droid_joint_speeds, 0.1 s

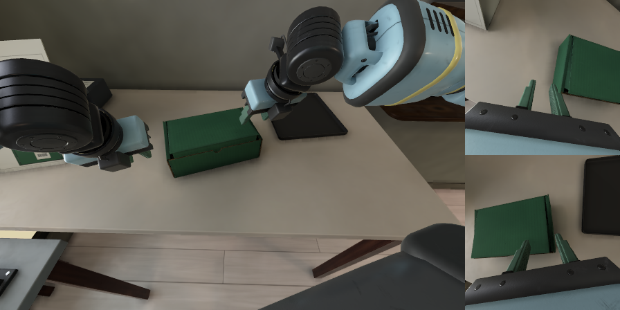R joints 135 49 -87 118 74 -78 66, 564 -182 130, 50 13 -86, 11 -99 -8, 50. L joints 149 33 -106 118 76 -72 91, 539 96 109, 49 -8 -87, 0 -100 9, 28. Torso joints 257. Base. Head -17 48. Camera 234 -23 395, 64 -20 -74, -29 -96 0

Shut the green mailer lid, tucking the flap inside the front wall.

[-0.04, -0.90, -0.03, -0.77, 0.54, -0.44, 0.16, 0.55, -0.09, -0.01, -0.05, 0.00, -0.08, 0.05, 0.03, 0.75, 0.036, 0.000, 0.000, 0.00, 0.00, 0.00]
